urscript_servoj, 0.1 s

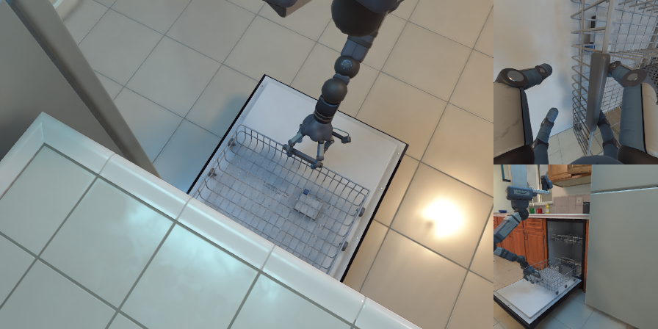R joints -22 -56 117 0 -35 45, 61 26 305, 40 16 -90, 86 -41 31, 99, tips 0 -58 147, 57 0 147, -1 57 147, -58 0 146. Torso joints 61. Base. Camera 518 324 1562, -21 -28 -94, -79 61 -1
servoj([-0.3863, -0.9842, 2.0462, -0.0020, -0.6184, 0.7786])
rq_move(86)
set_thumb([0.000, -0.058, 0.147])
set_index([0.057, 0.000, 0.147])
set_middle([-0.001, 0.057, 0.147])
set_ring([-0.058, 0.000, 0.146])
set_torso([0.061])
set_base([0.000, 0.000, 0.0000])

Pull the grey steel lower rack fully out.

servoj([-0.3916, -1.0447, 2.0212, 0.0011, -0.5644, 0.7815])
rq_move(111)
set_index([0.047, -0.009, 0.147])
set_middle([-0.009, 0.046, 0.146])
set_ring([-0.058, 0.000, 0.147])
